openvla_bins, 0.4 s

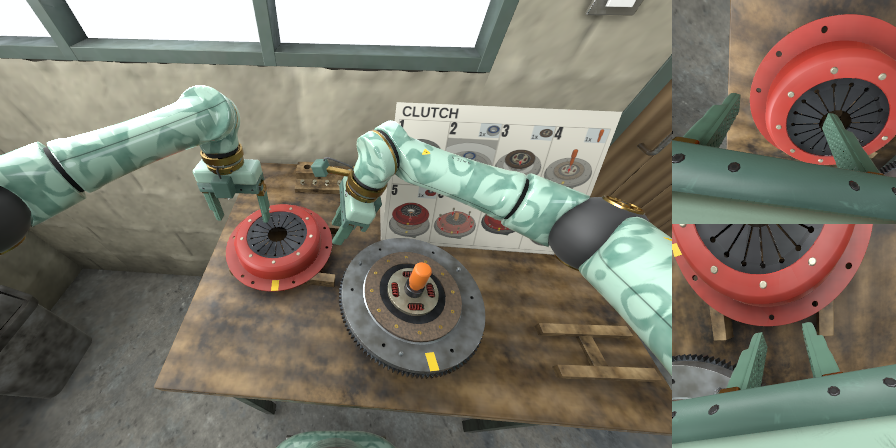R 5 13 572, -34 61 71, -3 -77 64, 40. L -198 -20 568, 0 72 69, 100 4 -4, 90. Base. Head 0 50. Camera 517, 0 -64 -77

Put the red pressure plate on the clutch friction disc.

128 128 128 128 128 128 92 104 140 124 107 38 7 208 128 128 128 128 128
